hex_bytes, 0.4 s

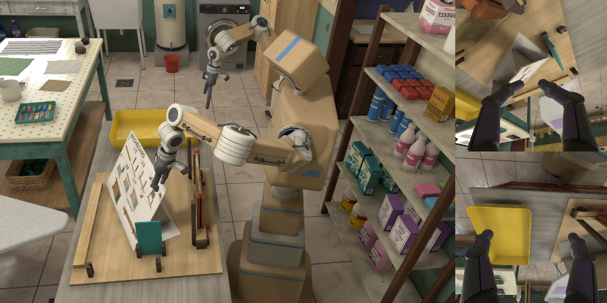R -66 876 1566, -20 98 -3, 13 -1 -99, 126, tips 0 -74 146, 0 74 147. L -197 863 929, -23 97 9, -37 0 -93, 24, tips 0 20 146, 0 -20 147. Base. Camera 1173, 3 61 79, 100 -4 0

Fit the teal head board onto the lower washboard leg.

7FF8057FF800800800000800800800800800800883AF7A656B975D34ECFE800800800800800800800800800
